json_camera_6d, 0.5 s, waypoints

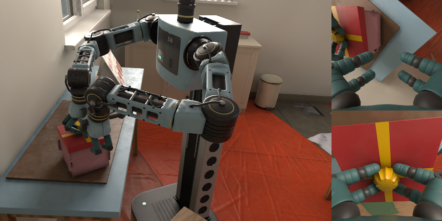R -309 83 1035, -9 87 48, 87 -17 46, 17, tips 19 -17 108, 19 17 108, -19 16 108, -19 -17 108. L -224 105 873, -26 68 69, 51 70 -50, 38, tips 19 27 112, 19 -27 112, -19 -28 112, -19 28 112. Base. Camera 1510, 7 -87 -48
{"right": {"position": [-0.309, 0.083, 1.035], "rotation": [-0.481, -0.459, 0.747, 0.873, -0.166, 0.459], "gripper": 0.017, "thumb": [0.019, -0.017, 0.108], "index": [0.019, 0.017, 0.108], "middle": [-0.019, 0.016, 0.108], "ring": [-0.019, -0.017, 0.108]}, "left": {"position": [-0.224, 0.105, 0.873], "rotation": [0.823, -0.222, 0.523, 0.507, 0.702, -0.501], "gripper": 0.038, "thumb": [0.019, 0.027, 0.112], "index": [0.019, -0.027, 0.112], "middle": [-0.019, -0.028, 0.112], "ring": [-0.019, 0.028, 0.112]}, "base": [0.000, 0.000, 0.000]}

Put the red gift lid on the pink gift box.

{"right": {"position": [-0.310, 0.098, 1.043], "rotation": [-0.480, -0.458, 0.748, 0.873, -0.166, 0.459], "gripper": 0.002, "thumb": [0.019, -0.014, 0.107], "index": [0.019, 0.012, 0.105], "middle": [-0.019, 0.011, 0.105], "ring": [-0.019, -0.012, 0.106]}, "left": {"position": [-0.224, 0.105, 0.873], "rotation": [0.823, -0.222, 0.523, 0.507, 0.701, -0.501], "gripper": 0.038, "thumb": [0.019, 0.027, 0.111], "index": [0.019, -0.027, 0.112], "middle": [-0.019, -0.027, 0.112], "ring": [-0.019, 0.027, 0.112]}, "base": [0.000, 0.000, 0.000]}
